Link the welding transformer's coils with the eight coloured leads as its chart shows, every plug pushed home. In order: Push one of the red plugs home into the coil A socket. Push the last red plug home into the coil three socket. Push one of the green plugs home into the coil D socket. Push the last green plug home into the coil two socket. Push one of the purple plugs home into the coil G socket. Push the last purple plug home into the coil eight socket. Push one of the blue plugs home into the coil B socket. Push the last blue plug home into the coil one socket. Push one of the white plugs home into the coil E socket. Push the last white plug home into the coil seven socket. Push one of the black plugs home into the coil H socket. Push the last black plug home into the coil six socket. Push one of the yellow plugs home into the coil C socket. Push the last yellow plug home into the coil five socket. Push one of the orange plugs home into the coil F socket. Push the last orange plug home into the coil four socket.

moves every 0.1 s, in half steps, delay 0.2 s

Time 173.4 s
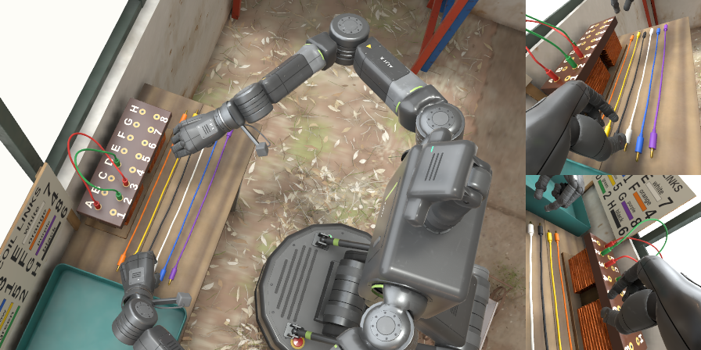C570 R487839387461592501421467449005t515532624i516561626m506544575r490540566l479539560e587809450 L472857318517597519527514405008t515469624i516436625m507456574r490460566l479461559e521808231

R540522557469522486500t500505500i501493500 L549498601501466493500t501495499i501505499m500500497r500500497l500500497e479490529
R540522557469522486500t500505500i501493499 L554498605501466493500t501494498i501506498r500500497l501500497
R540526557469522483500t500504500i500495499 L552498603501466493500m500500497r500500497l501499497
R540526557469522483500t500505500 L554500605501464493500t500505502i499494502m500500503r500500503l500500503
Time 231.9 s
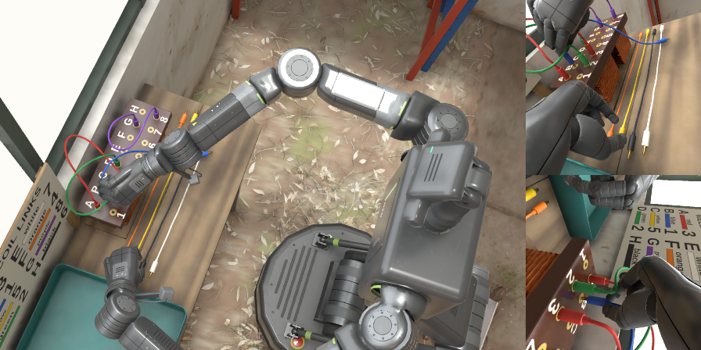C570 R441837360424560526464494407000t515538625i516555626m507545565r490542557l478541552e548788412 L462857320517597518525514404008t515469625i515438625m506456574r490460566l479461560e518816240

R500508506507500495500m500500499
R503514505507500495500r500501499
R505518507
R506520508
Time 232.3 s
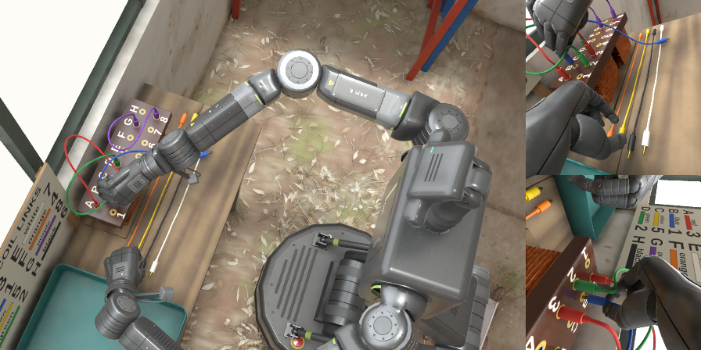C570 R441838360426561528464499407000t515539624i517555626m507545563r490543557l478541551e547786410 L462857320517597519525514404008t515469625i515438625m506456574r490460566l479461560e518816240

R506522511
R506524511
R503524508e498502493
R503524505e497502492
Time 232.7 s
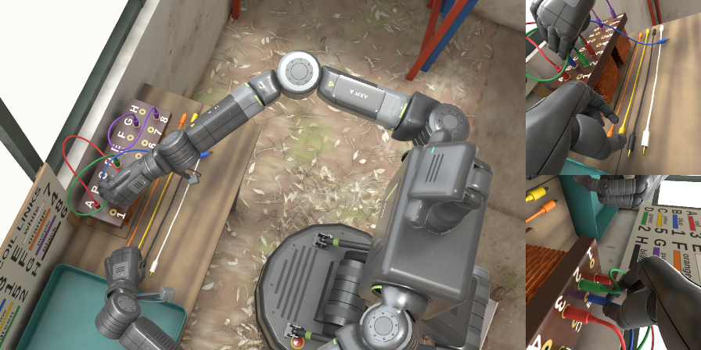C570 R441839361425561528464499407000t515539624i517555626m507545563r490543556l478541551e547787410 L462857320517597519525514404008t515469625i515438625m506456574r490460566l479461560e518816241

Re497502492
hold
hold
hold
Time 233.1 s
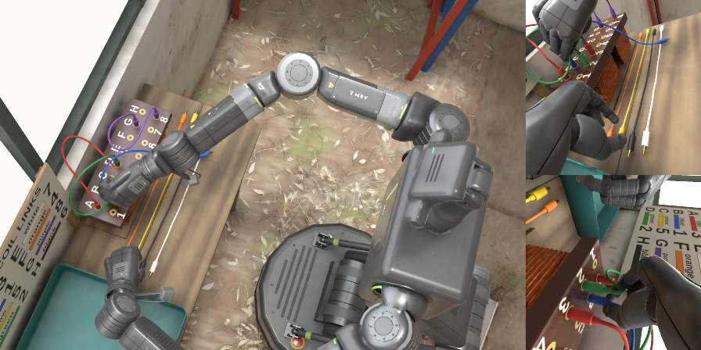C570 R441840361426561528464499407000t515539624i517555626m507545563r490543556l478541551e547786409 L462857320517597519525514404008t515469625i515438625m506456574r490460566l479461560e518816241

R502504504
R501494501t502514494i503483493m500500502r500499501l501500501
R501494501t501502498i500497497m500497504r500498506l501498503
R504490501t500494500i499506499m499499509r500498508l501498507
R515468498t499493500i498507499m499500509
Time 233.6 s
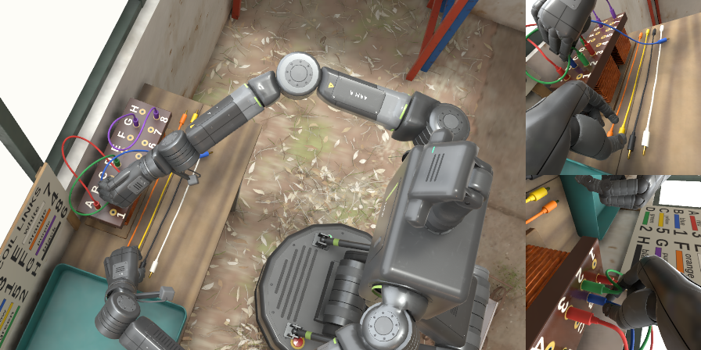C570 R440840361426561528464500407000t516538624i518555626m507544565r490542558l478541553e547785409 L462857320517597518525514404008t515469625i515438625m506456574r490460566l479461560e518816241

R525440493t499493501i498507500m500502505r500499505
R535420488t499497500i498504500m500500502r500500502l500500502
R540418485t500498500m500500501r500500501
R560426478t500499500
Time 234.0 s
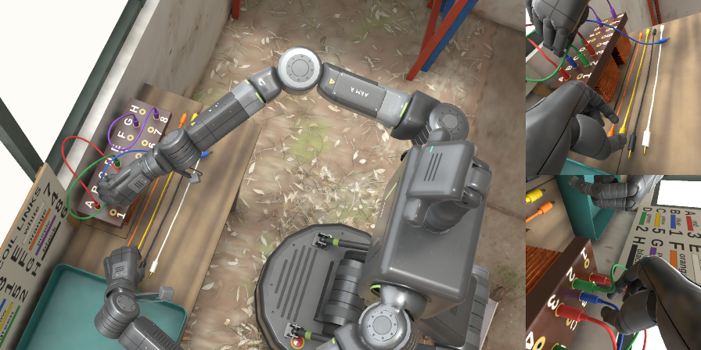C570 R443833360426561529464500407007t515531624i516562625m506544573r490540566l479539558e549779412 L462857320517597518525514404008t515469625i515438625m506456574r490460566l479461560e519816240

R579442472499502499500t500501500i500499500
R592466478491508498500t500504500
R589484491480516498500t501508498i501494499m500500497r500500497l501500498e527516551
R569500510472522499500t499500500i500501500m500499500r500499500l501500500
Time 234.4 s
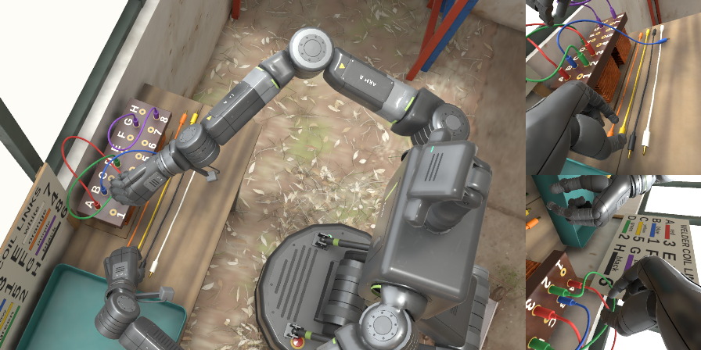C570 R455820355427562529463499407007t515531624i515563625m506544574r490541566l478539559e553774420 L462857320517597519525514404008t515469625i515438625m506456574r490460566l479461560e519816241

R547508523469526499500t500503499i500497499m500500499r500499500
R534514531467528498500t499496501i499502501m500500502r500500502
R530514532467528498500t500501500i500498500m500501500r500501500
R529514534469528499500t501505499i501495499m500500497r500501498l500500498
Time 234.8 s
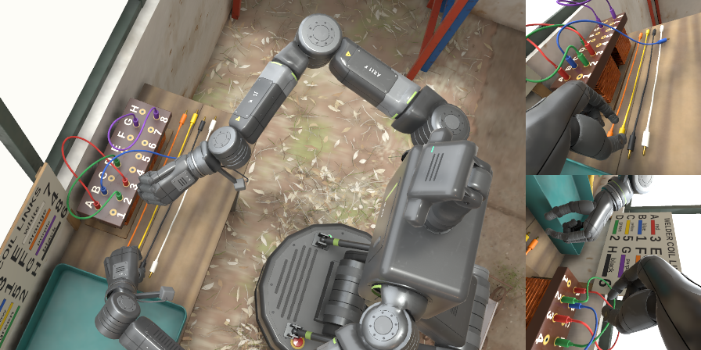C570 R468820357432568528449483415001t515535623i516560624m506543573r490540565l479539559e558782429 L462857320517597518525514404008t515469625i515438625m506456574r490460566l479461560e518816241

R530514532469528499500t500498500i500501500m500500501r500500501l500500501
R530514532469528499500r500500501l500500501
R527512532469528499500m500500502
R529514534469528499500t500498501e527538524
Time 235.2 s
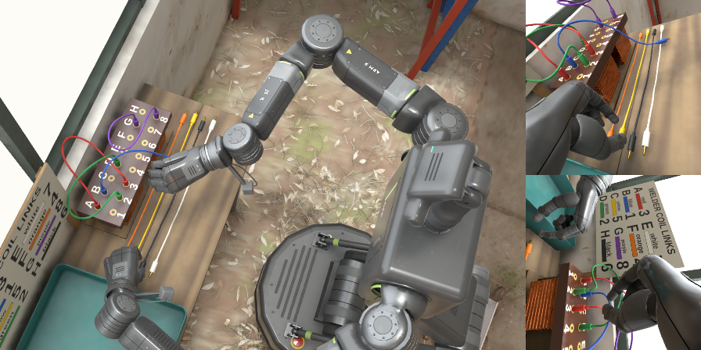C570 R474824364438575524433465435003t515534624i516560625m506543574r490540566l479539559e563792435 L462857320517597518525514404008t515469625i515438625m506456574r490460566l479461560e518816241

R529514531469528499500
R530516532467528498500
R530516532467528498500
R529518534469528499500
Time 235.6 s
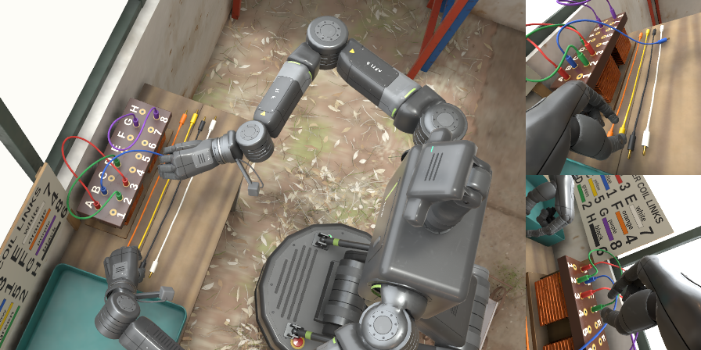C570 R479827369442580519423455454005t515532624i516561625m506544574r490541566l479539560e568800439 L462857320517597518525514404008t515469625i515438625m506456574r490460566l479461560e518816240

R529520534469528499500t500504500i500499501
R529522534469526499500t500506500i500497501
R530522535467528500500t500506500i500496500
R530524532467528500500t500505500i501493500
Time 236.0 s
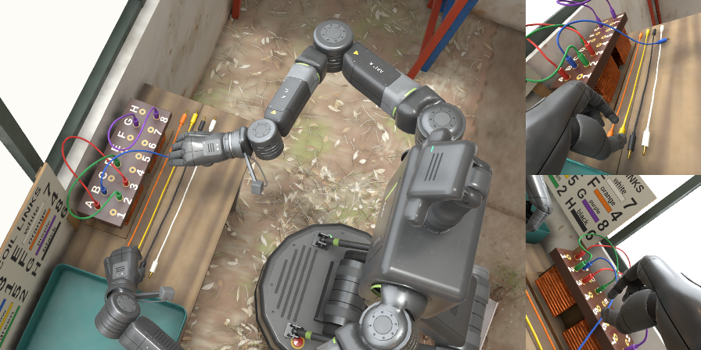C570 R484831375446584511416449480004t515534625i516561626m506544574r490541566l479539560e575809442 L462857320517597518525514404008t515469625i515438625m506456574r490460566l479461560e518816240

R530526532469528499500t500505500i501494500 L506498505t500498500i500501501
R530528532467528498500t500505500i501494500e533528511 L519498527501496499500t500494498i500503499m500500499r500500499l500500499e500498500
R530528532467528498500t500505498i500494498 L531500555503490497500t500499500i500501500m500500499l500501500e499502504
R529528534469526499500t501509497i502490497m500500497r500500497l500500498 L546500581507486495500m500499500e499508510
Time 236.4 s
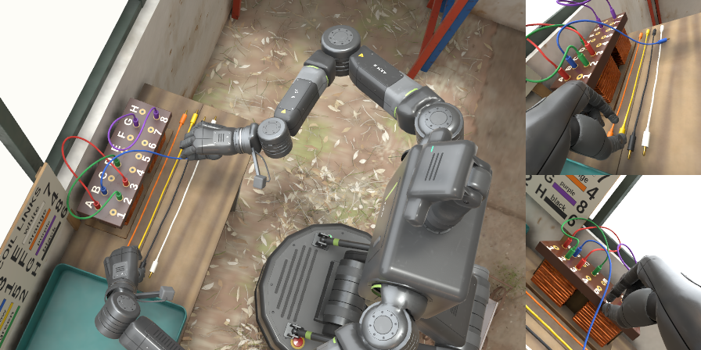C570 R490836381448586502415448508000t515540625i516554626m506544574r490541566l479539560e582816444 L462857320517597519525514404007t515468625i515438626m506457574r490460566l479461560e518816241

R530532535469526499500t500506498i501493498l501500497 L555500595508484494500m500500501
R530534532469528499500i501495499m500500497r500500497 L558500603508484494500
R530536532467528498500i500495498m500500497r500500497l500500498 L555502606508484494500
R530534532467528498500t501505498m500500497l500501498 L553504609508482494500
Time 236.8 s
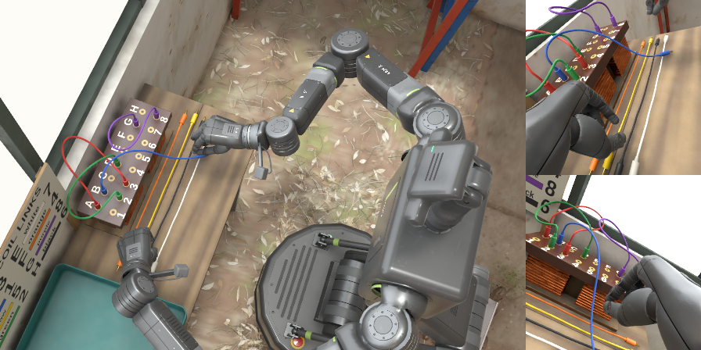C570 R496842388449585493418454534000t515542624i517552626m506544571r490540564l479539557e589822446 L471857336518595524535517408006t515468625i515439625m506456574r490460566l479461560e518818244

R532536534469528499500i501496499r500501498 L548504608507482493500
R530536532469528499500t500502499i500501500m500500501r500500501l500500501 L543504611507482493500
R530536532469528499500t500504499i500501500m500500503r500500503l500499502 L537504611508484494500e487514572
R529536531467526498500t501506498i501497499r500500502 L533506613508482494500
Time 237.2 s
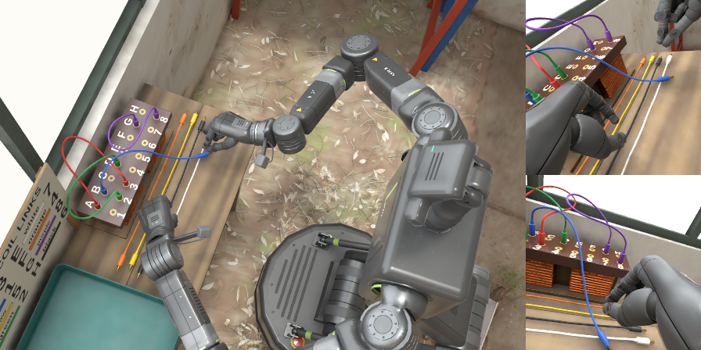C570 R501850394447584484427465558000t515540625i517551625m506544568r490541561l479540555e598827447 L481859358520593530546519413006t515468625i515439625m506456575r490460566l479461560e516822254

R531536531467528498500t500504499i500499500e540510506 L530508610508482494500
R531538531467528498500i500501500m500500501r500500501 L527516605508484494500
R530538530469528499500t500505499i500499500m500500501l501500501 L521524591507486495500
R524546527469526499500t501506498i501496499m500500499r500500499l501500500 L512538567
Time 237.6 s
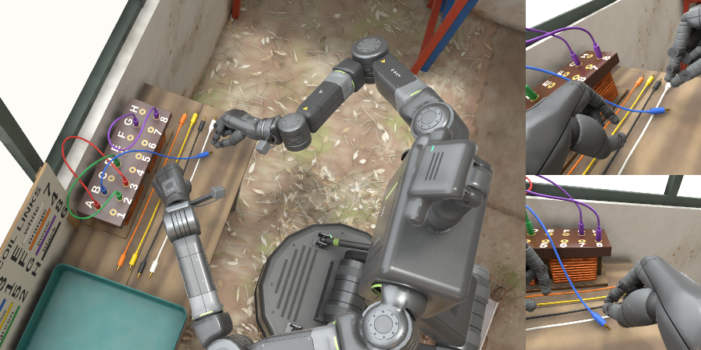C570 R507857400445580476439481577000t515540625i517551626m506544571r490541563l478539557e606830448 L487860381520590538556521420006t515468625i515439625m506456575r490460566l479461560e515825270

R517550520473524500500i501497499l500501499 L502544540
R499552507483516498500m500500498r500500498l500501498 L498532514
R485550492m500500498r500500498e491522484 L499514501
R485530489t500503499i500499500m500500499
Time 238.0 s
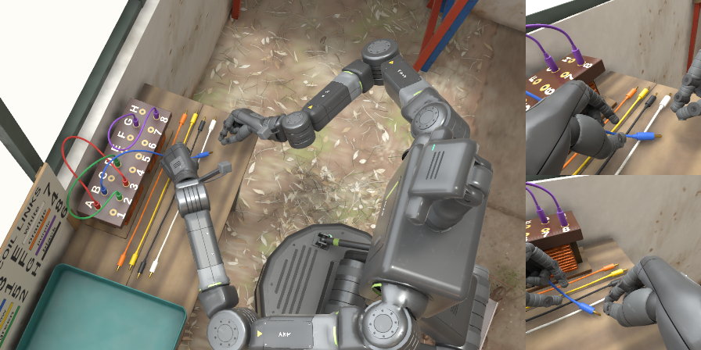C570 R511866405441575470453498588000t515541624i518551626m506544571r490541563l479540557e611834447 L488868393520589540560521423006t515468625i515439625m506456575r490460566l479461560e517829280

R494512495i499500500m500500501r500500501l500500501
Ri500500499m500500502
Rt500506498i500497499m500500501r500500501
Rm500500499r500500499l500500499
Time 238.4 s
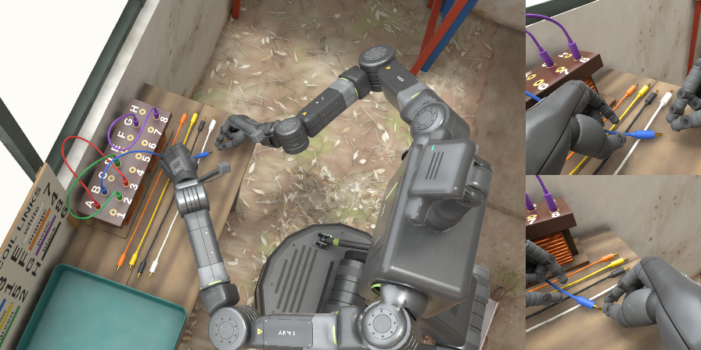C570 R508872404441575470454500589000t514540624i517552626m506544570r490541562l479540556e610835445 L488869393520589541560521423006t515468625i515439625m506456575r490460566l479461560e517830280

Rt500504499i500499500
Rt501505498i501498499l501500500
R498496496l501500500 L500498494
Rm500500499r500501499
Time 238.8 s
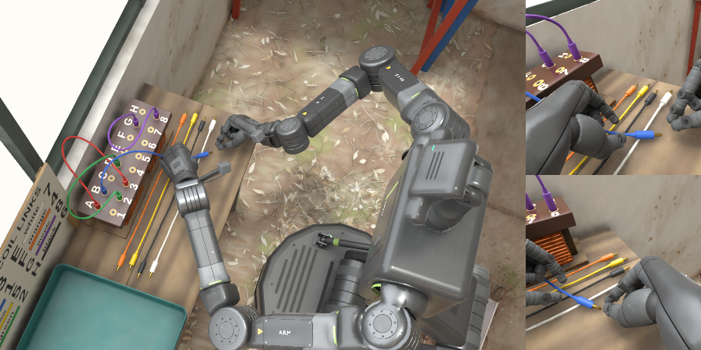C570 R508872404441575470454500589000t514541624i518552626m506544570r490541562l479540556e610835445 L488869393520589540560521423006t515468625i515439625m506456575r490460566l479461560e517830280

R498498496499500501500l500500499
R500498497m500500499
hold
hold
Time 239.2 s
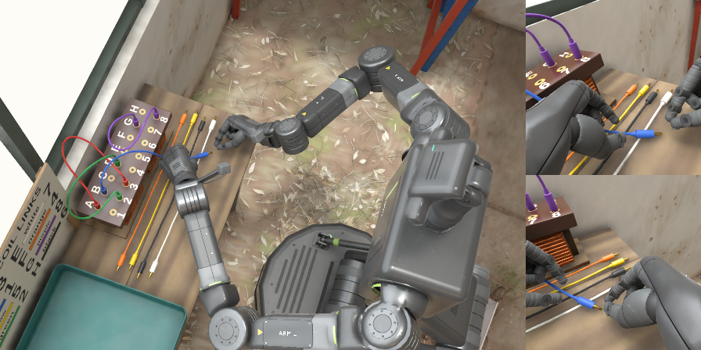C570 R508872404440574469454500589000t514541624i518552626m506544569r490541561l479540555e610835445 L488869393520589541561521423006t515468625i515439625m506456575r490460566l479461560e517830280

R485506489501504499500i500497499
R473514482501508499500
R473520479500508500500 L507504501506504503500
R485520489501506501500 L514510505514508505500
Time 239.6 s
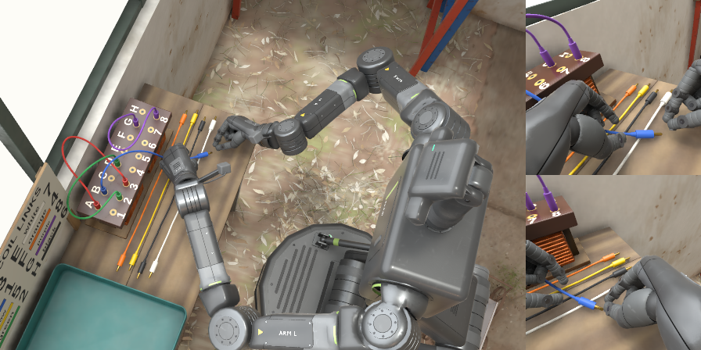C570 R505873402440575471456500590000t514541624i518553626m506544569r490541561l479540555e607838442 L488869393520589540560521423006t515468625i515439625m506456575r490460566l479461560e517830280

R496518496 L520516507517512508500
R500514497 L522518509517512508500
R503510497t501508498i501492497m500500499r500500499l500500499 L516518506513508506500
Rm500500498r500500498 L509522502510504504500
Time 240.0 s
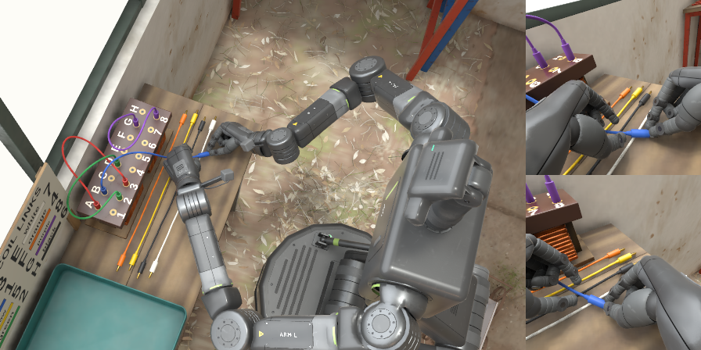C570 R503877401439574473459499591000t515542624i518553626m506544569r490541561l479540555e605840439 L491871395519586548554532422006t515468625i515439625m506456575r490460566l479461560e519833279

Ri501491497l500501498 L503518500
Rt501509497m500500497r499501498 L501516499
Ri500490496r499501498l500501498
Rm500501498r500501498l500501498 L500504497
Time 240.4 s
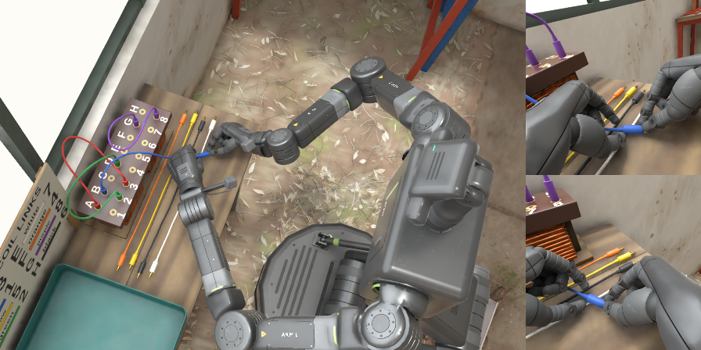C570 R503877401438574473459499591000t515542624i518552626m506544566r490542559l478541553e605841439 L492875395518584551552536422006t515468625i515439625m506456575r490460566l479461560e521835279

Rm500501498r500501498
Rt500508498i501491497 Lt499500500
Rt500509498
Rm500500501r500500501l501499501 L501502499
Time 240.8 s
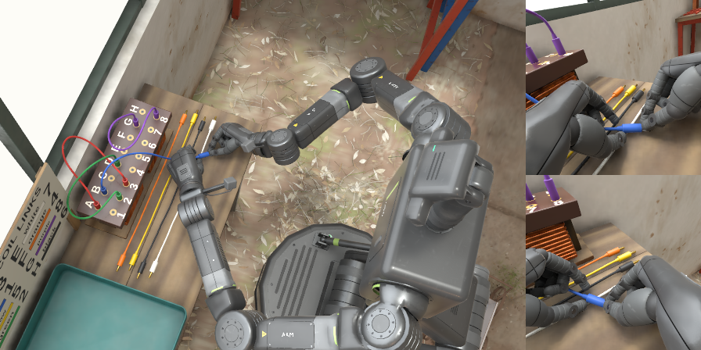C570 R503877401439574473459499591000t516543624i517552625m506545564r490543557l478542552e605841439 L492876395518584551552536423005t516467624i515439625m506456575r490460566l479461560e521835279

Rt500508498 L503502500
Rm500500502 L504502501t499495500i501505500
hold
L503502500t500495500i501505500
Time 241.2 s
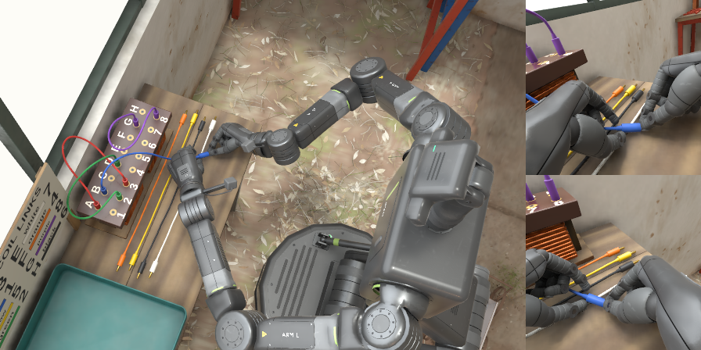C570 R503877401439574473459499591000t516544625i517552626m506545565r490543558l479541552e605841439 L493876395518584551552536422003t515466624i516439626m506456575r490460566l479461560e521835279

Lt500502500i500505500
Rr500499501 Lt500495499i500505499m500500499
Lt501490497i502510496m500500497r500500498l500499498
Lt501486496i502513495r500500497l501500497
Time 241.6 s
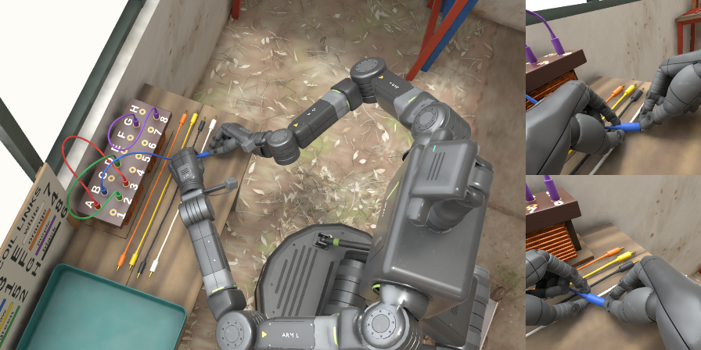C570 R503877401439574473459499591000t516544625i517552626m506545565r490542558l479541552e605841439 L493876395518584551552536423000t515464625i516443626m506456575r490460566l479461560e521836279

Lm500500497r500500497l501500497
Lm500500497r500500497l501500497
Lm500500497r500500497
Lm500500497r500500497l500500498
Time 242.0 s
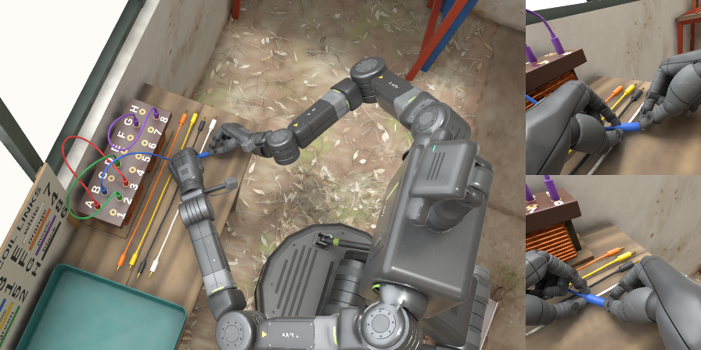C570 R503877401439574473459499591000t516544625i517552626m506545565r490542558l479541553e605841439 L493876395518584551552536422000t514462624i516445626m506456570r490460561l479461555e521836279

Lm500500497r500500497l500500498
hold
Lm500500498r500500498l500500498
Lt502492497i502508497m500500501r500500501l500500501
Lt501499499i500501499m500501503r500500502
Lt501504500i500496500m500502505r500500506l500500505
Lt501505500i499496500m500502504
Lt501505501i499496500m500500503l500500503
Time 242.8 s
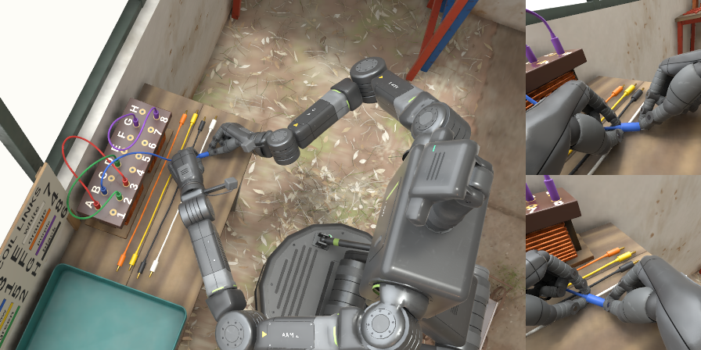C570 R503877401439574473459499591000t516544625i516552626m506545565r490542558l479541553e605841439 L493876395518584551552536422000t514462624i516443625m506457569r491460560l479461554e521836279

Lt501504501r500500502l500500502
Lt501504501i500499500m500499502
Lr500500502
Lt501504501
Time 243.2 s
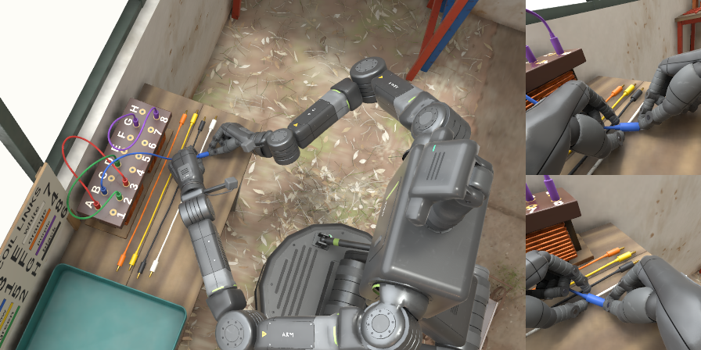C570 R503877401439574473459499591000t516544625i517552626m506545565r490542558l479541553e605841439 L493876395518584551552536422003t515466624i516440625m506457574r491460566l478461559e521836279

hold
Lt501503501
L500500500496502499500t501503501
L500500500488502495500
L499498501483500492500
L499496501478500491500
L497494503477500493500t499503500
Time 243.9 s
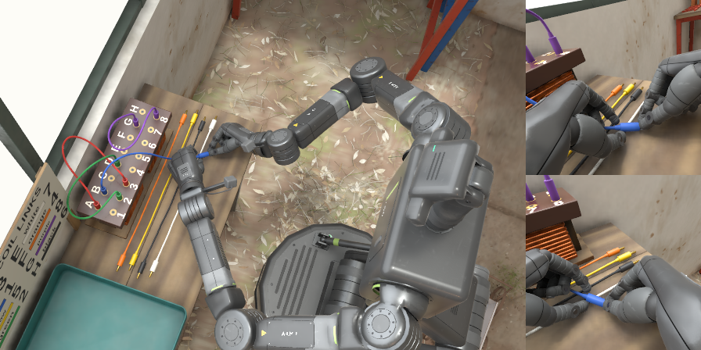C570 R503877401439574473459499591000t516544625i517552626m506545565r490542558l479541553e605841439 L493876395521586547552531420004t516466625i516440625m506457574r491460566l478461559e520834281

L497494503480500493500
L499496501486500495500t499499500
Lt499497500
hold
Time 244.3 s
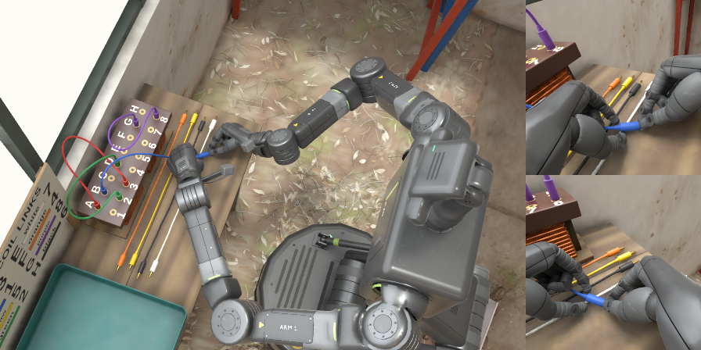C570 R503877401439574473459499591000t516544625i517552626m506545565r490542558l479541553e605841439 L493876396525590534553517417006t516469625i516440625m506457574r491460566l478461559e518829285

hold
Lt500494500i500505500
hold
Lt500494500i500505500
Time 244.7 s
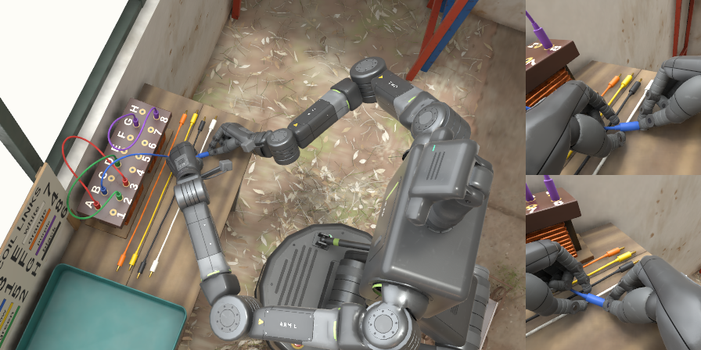C570 R503877401439574473459499591000t516544625i517552626m506545565r490542558l479541553e605841439 L493876396526591533553515417002t515465625i516440626m506457574r491460566l478461559e518829286

Lt501496499i501504499
Lt501490497i502509497m500500499r500499498l501500499
Lt501486495i502514495m500500497r500500497l501500497
Li502513496
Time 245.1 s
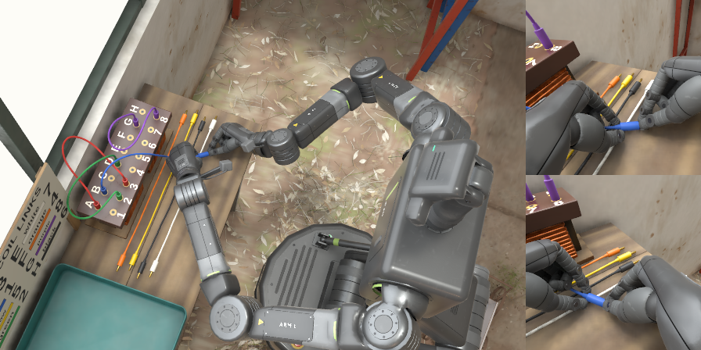C570 R503877401439574473459499591000t516544625i517552626m506545565r490542558l479541553e605841439 L493876395526591533553515417000t515463625i516443626m506457574r491460566l478461559e518829285

Lt502487496m500500497r500500497l501500497
Li502512496m500500497r500500497
Lm500500497l500500498
Li502513496m500500497r499500497l500500498
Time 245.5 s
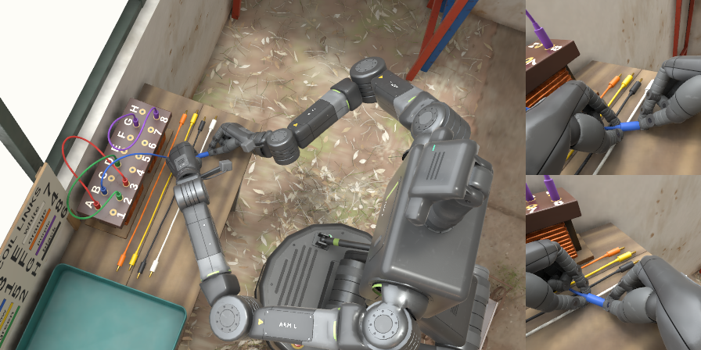C570 R503877401439574473459499591000t516544625i517552626m506545565r490542558l479541553e605841439 L493876395526591533553515417000t514461625i516444626m506457571r491460563l479461556e518829285

Lm500500497l500500498
Li502513495m500500497r500500497l500499498
R504494501t499506498i501493498m500499501l500500501 L501498499t503486496m500500497r500499498
R512478505t499499499i500500499m500499504r500500502l500500503
R522460509t499490500i499510501m500500506r500500504l500499503e510478522 L504488498500502503500t503486495m500499498r500499499l500499499
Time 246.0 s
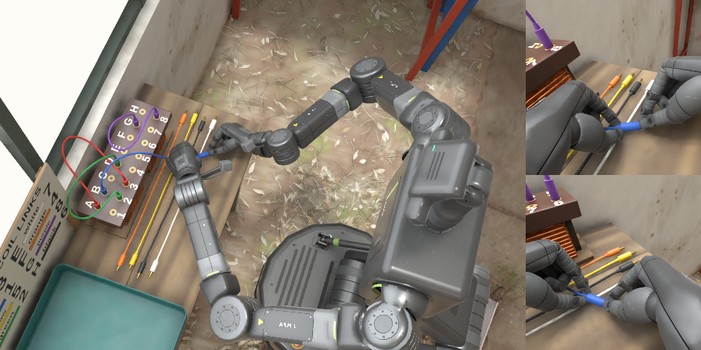C570 R503877401439574473459499591000t516544625i517552626m506545565r490542559l479541553e605841439 L493876395526591533553515417000t513461625i516445626m507457566r490460559l479460553e518829285

R530446511t500488500i499512500m500500506r500499503l501497504 L510472495502506510500
R535450512m500500505r500500502l501498503 L513456488501512517500i502514495r500499499l500499499e484478475
R532458510t500495500r500500502 L513444477501518523500t502490497i502510497m500499499l500499499
R520472505501496499500i500502499r500500502l500500501 L503442457501522525500r499499499
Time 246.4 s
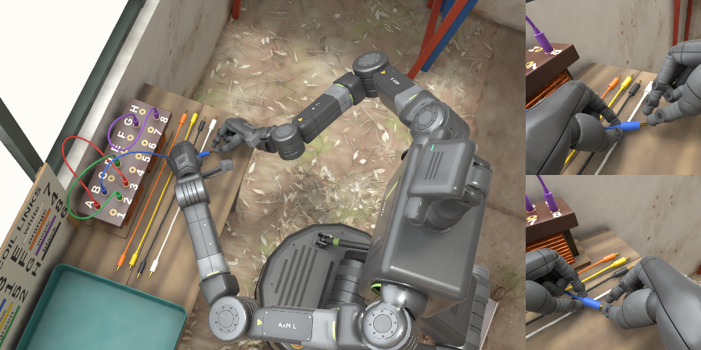C570 R508869403439574473459499591005t515532625i516561626m506544573r490541562l479538557e608836444 L494872395522592532549518415000t514461625i516444626m507456564r490459557l478459551e516828283

R504484493504486498500r500500502l500500501 L492448437503524530500t502488496i502511496r499499499
R492490482508476500500r500500502 L483454420502526531500t502487496i502513496r500499499
R484490475513468501500l500501501 L480456415502526531500t502486495i502514495r500499499
R481490473513464501500r500499501 L480456415502526531500
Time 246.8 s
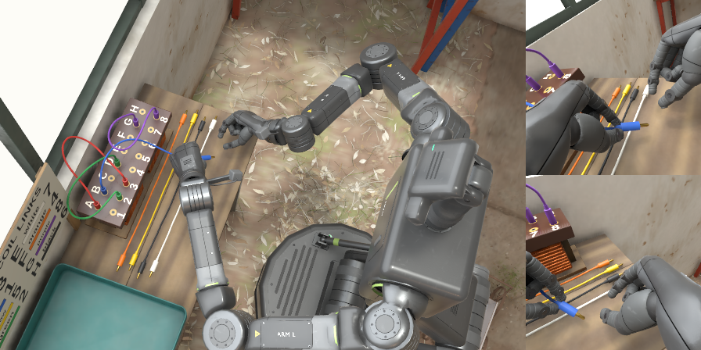C570 R511865403441575471454498589007t515531625i516563625m506544574r490541564l479538558e610833447 L493863386510595531534526410000t514461625i516445626m507455563r490458556l478458551e513822271

R481490470513462501500r500499501 L481456413502526531500
R481490470513460501500e484474512 L481456413502526531500e504466420
R481490470516460501500e481472512 L480456415502526531500
R481490473516462501500 L480458415502526531500
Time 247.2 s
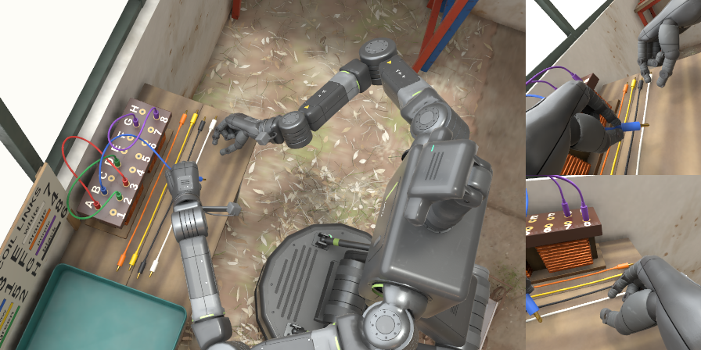C570 R507864398449578464434491574008t515531625i516563625m506544574r490540566l479539559e608830449 L488855370495595531511532406000t514461625i516445626m507455563r490457556l478458551e513816255

R481492470513462501500 L480458415502526531500
R481490470513462501500 L480458415500526533500
R481490470514462499500 L478458413500526533500
R481488470514462499500 L478458413502526531500
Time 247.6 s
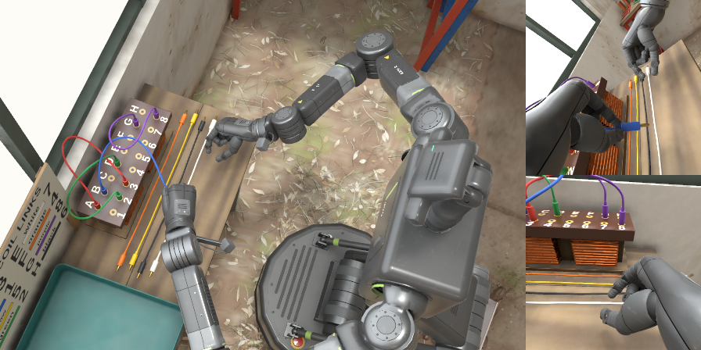C570 R503862391460582459415484550008t515531625i516563625m506544574r490540566l479539559e604825450 L483845351478591535485532407000t514461625i516445626m507455563r490457556l478458551e517812241

R481490470513462501500 L478460416502524531500
R481490470513460501500 L479460425502526531500
R483490471514460499500 L475464438500526533500
R481490470514462499500e455454500 L469468459500526533500
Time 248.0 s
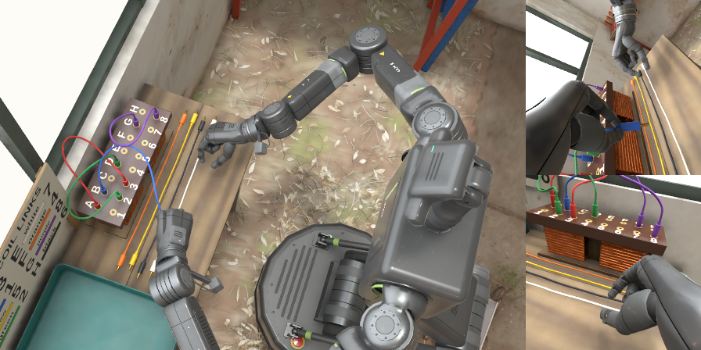C570 R500861385471586458405480525008t515531625i516563625m506544574r490540566l479539559e597820451 L478837335465584541463528411000t514461625i516445626m507455563r490457556l478458551e523810229

R481490470513462501500 L464474484502526531500t502487496i502512496
R481490470513462501500 L459476509503526532500t502491497i501508497
R483492471514462499500 L455482532502524534500t502492498i501507498m500501502r500500502l501501502e470504546
R483490471514462499500 L453484549500524533500m500501503e462502560
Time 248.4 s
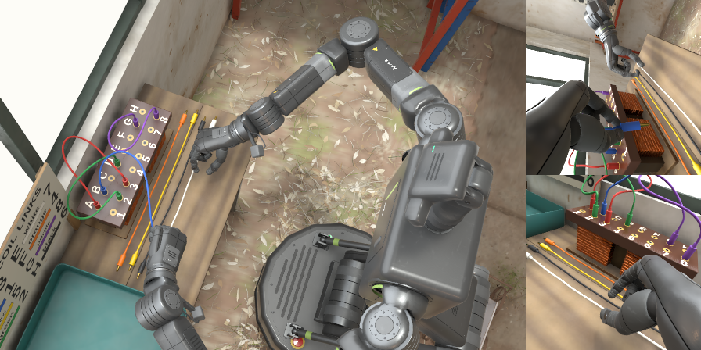C570 R496860380481590460402479500008t515531625i516563625m506544574r490540566l479539559e588811450 L472832330457577548445520419000t514461625i517445626m507455563r490457556l478458551e523810230

R483488471514462499500 L451488561500524533500r500501502e460504574
R481488470513462501500 L447492562502522528500m500500502r500501502l500500501e462504581
R483490468514460502500 L439496559501518523500
R484492470513462501500 L440506543499510516500
